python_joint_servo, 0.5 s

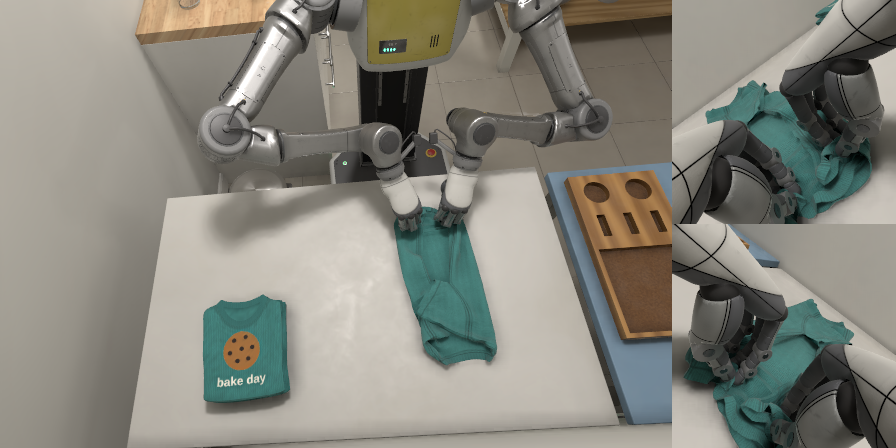R joints 73 50 -100 135 21 -70 106, 504 -48 18, -2 10 -99, 96 26 0, 0, tips 19 49 130, 18 64 134, 6 63 134, -11 60 132. L joints 39 36 -62 133 20 -91 72, 504 36 18, -2 -10 -99, -97 26 0, 0, tips 19 -52 130, 27 -62 136, 7 -63 135, -11 -58 132. Torso joints 651. Base. Camera 964 -202 938, -45 -4 -89, 8 99 -8
right.servo_j([1.267, 0.878, -1.743, 2.355, 0.373, -1.213, 1.845])
right.gripper.move(0.000)
right.move_thumb(0.019, 0.049, 0.130)
right.move_index(0.018, 0.064, 0.134)
right.move_middle(0.006, 0.063, 0.134)
right.move_ring(-0.011, 0.060, 0.132)
left.servo_j([0.681, 0.623, -1.075, 2.324, 0.341, -1.584, 1.258])
left.gripper.move(0.000)
left.move_thumb(0.019, -0.052, 0.130)
left.move_index(0.027, -0.062, 0.136)
left.move_middle(0.007, -0.063, 0.135)
left.move_ring(-0.011, -0.058, 0.132)
torso.move(0.651)
base.move(0.000, 0.000, 0.000)

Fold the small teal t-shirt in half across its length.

right.servo_j([1.288, 0.892, -1.728, 2.366, 0.410, -1.211, 1.836])
right.move_thumb(0.022, 0.079, 0.112)
right.move_index(0.022, 0.041, 0.124)
right.move_middle(0.006, 0.051, 0.129)
left.servo_j([0.699, 0.623, -1.054, 2.332, 0.375, -1.604, 1.259])
left.move_thumb(0.023, -0.083, 0.111)
left.move_index(0.021, -0.035, 0.123)
left.move_middle(0.006, -0.048, 0.128)
left.move_ring(-0.011, -0.055, 0.131)
